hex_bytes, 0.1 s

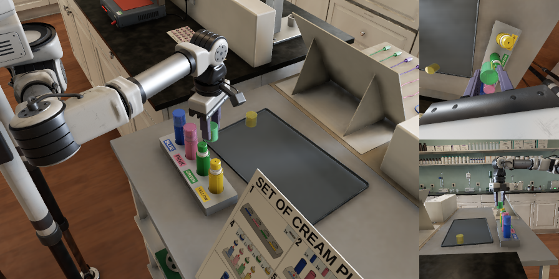R -14 618 717, 0 100 0, -51 0 -86, 35. Base. Camera 1654, -2 67 74, 100 3 0

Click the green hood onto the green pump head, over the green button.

7D7830826800800800C5F800800800
